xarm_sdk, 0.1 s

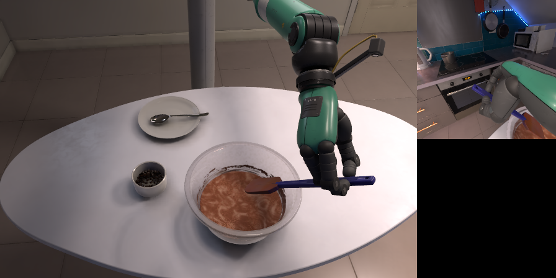R 945 -424 304, 60 10 -79, 33 -94 13, 4, tips 27 39 133, 28 72 135, 9 56 79. Camera 1110 -813 787, -57 39 -72, 57 82 0
arm.set_servo_cartesian([945.0, -424.3, 304.3, 170.8, -36.9, 25.0])
arm.set_gripper_position(30)
arm.move_thumb(26.9, 39.2, 133.3)
arm.move_index(28.4, 71.5, 135.5)
arm.move_middle(8.7, 56.2, 78.6)

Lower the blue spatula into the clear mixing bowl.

arm.set_servo_cartesian([943.8, -424.2, 302.3, 170.9, -37.0, 25.1])
arm.set_gripper_position(0)
arm.move_thumb(28.3, 57.1, 124.3)
arm.move_index(30.4, 55.5, 126.5)
arm.move_middle(8.7, 55.9, 79.2)
